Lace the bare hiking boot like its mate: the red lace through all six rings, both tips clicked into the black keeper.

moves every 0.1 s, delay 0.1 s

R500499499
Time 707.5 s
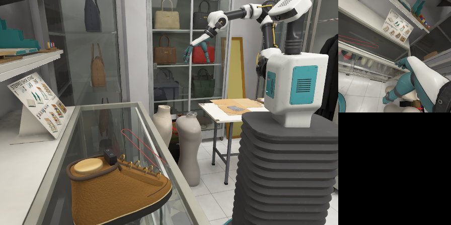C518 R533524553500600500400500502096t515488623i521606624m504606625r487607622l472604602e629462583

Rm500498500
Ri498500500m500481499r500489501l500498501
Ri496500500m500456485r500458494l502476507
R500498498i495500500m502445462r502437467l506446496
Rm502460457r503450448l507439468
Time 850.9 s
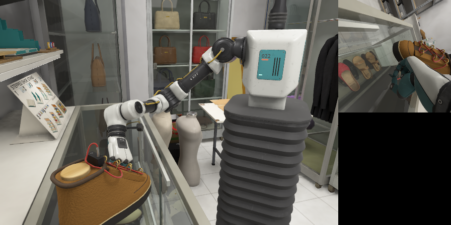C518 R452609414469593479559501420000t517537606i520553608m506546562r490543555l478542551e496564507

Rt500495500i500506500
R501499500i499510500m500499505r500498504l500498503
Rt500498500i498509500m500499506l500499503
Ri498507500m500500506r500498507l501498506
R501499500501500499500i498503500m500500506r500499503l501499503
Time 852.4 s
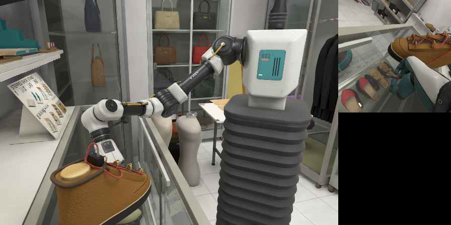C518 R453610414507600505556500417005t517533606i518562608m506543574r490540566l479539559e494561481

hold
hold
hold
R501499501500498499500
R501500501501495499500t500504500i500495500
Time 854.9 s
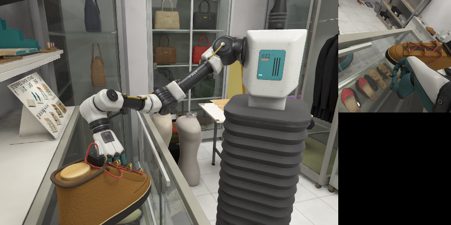C518 R452594414493600495560500420000t517538606i519552608m507544566r490542558l478541553e491559490

R504456491483499521500i502489493
R505462486482499523500t502512493i503488492
R505466484481500524500t502513492i502487491
R504469483481499524500t503514492m500500501r500500501l501499500
R504471482481499524500i503486490
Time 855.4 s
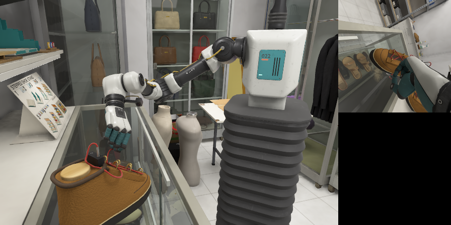C518 R453576406455582465561500421000t517538606i520553608m506545566r490542558l479541553e488552510

R503472481481499524500t503515491
R503472481481499524500i503485489
R503472481481500525500t503516490
R502472481480500525500
R502473481481500524500t503517489i504484488
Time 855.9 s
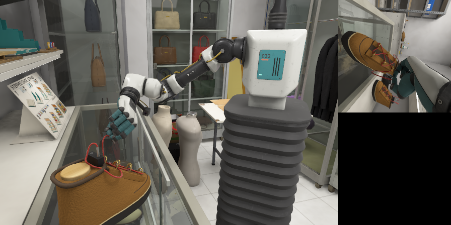C518 R453562397430546445562499422000t517538606i519553608m507544566r490542559l479540553e494559514

R501475482482500524500
R501481486486500519500t503518488i504483487m500500499r500500499
R501490492
R501496497498500503500t503519487i504482486l500501499
Rt503517490i504484489m500500498r500501498
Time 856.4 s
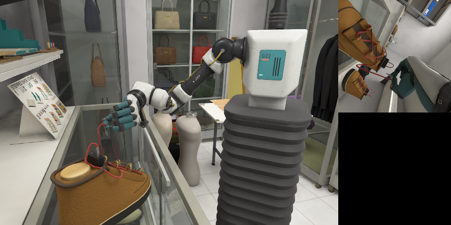C518 R452553391423516439562500422000t517538606i519553608m507545565r490542558l479541553e501569508

Rt502512493i502488492l500501498
R501499500m500501498
Rt502513493
Ri502488492
hold
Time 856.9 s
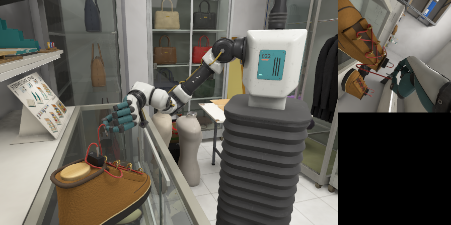C518 R452553391423516438562500422000t517538607i519552609m507545563r490543556l478542551e501569508

hold
hold
hold
hold
R498496490498493501500
